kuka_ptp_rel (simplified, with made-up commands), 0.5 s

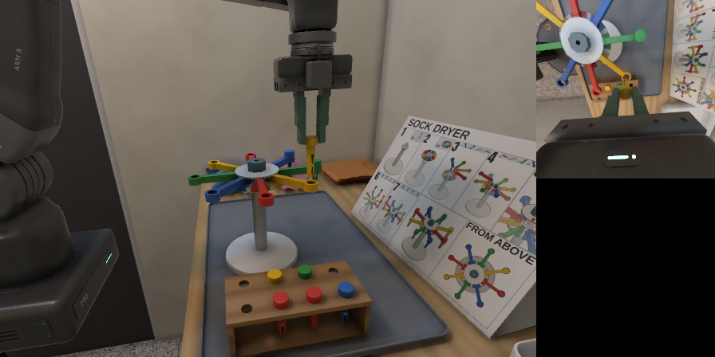R joints 2 33 66 0 81 -92, 600 -89 290, 0 0 -100, 100 0 0, 22. Torso joints 473. Base. Camera 461 -539 396, 13 92 -36, 99 -16 -4

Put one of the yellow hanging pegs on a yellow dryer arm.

PTP_REL {A1 -0.28, A2 1.08, A3 1.60, A4 0.00, A5 -2.68, A6 0.28}
GRIP(0.0)
